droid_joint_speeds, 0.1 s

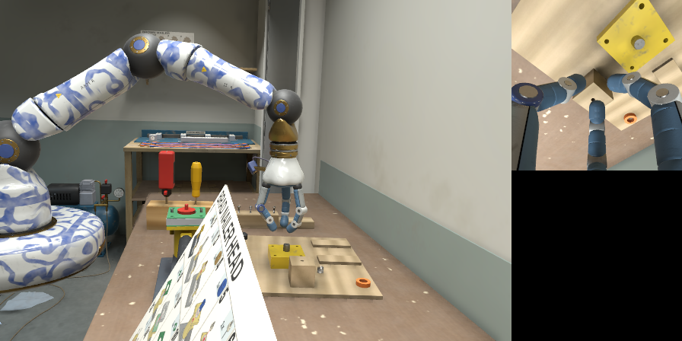R joints -14 49 -35 73 29 65 -33, 629 -65 123, 3 -1 -100, 99 16 3, 26, tips 0 -21 147, 18 10 147, -18 11 147. Torso joints 573. Base. Camera 440 -921 400, 14 97 -18, 99 -14 3

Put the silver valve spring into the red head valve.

[0.42, 0.90, 0.08, -1.52, 0.16, 0.53, 0.79, 0.82, 0.000, 0.000, 0.000, 0.000, 0.000, 0.000, 0.000, 0.000, 0.000, -0.001, 0.000, 0.000, 0.00]
